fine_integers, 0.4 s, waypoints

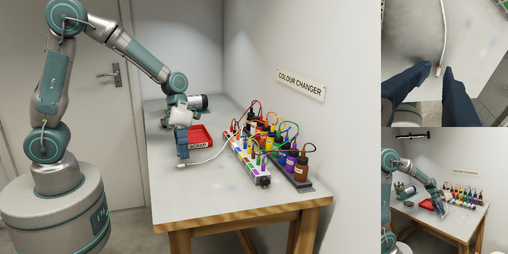R 487 31 46, 12 -35 -93, 29 -88 37, 30. Base. Camera 577 -801 506, -7 92 -39, 100 6 -4
48663,3074,4589,27270,4435,919,3034,0,0,0

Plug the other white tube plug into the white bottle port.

48821,2397,1876,27141,5227,1048,679,-3,-15,-1
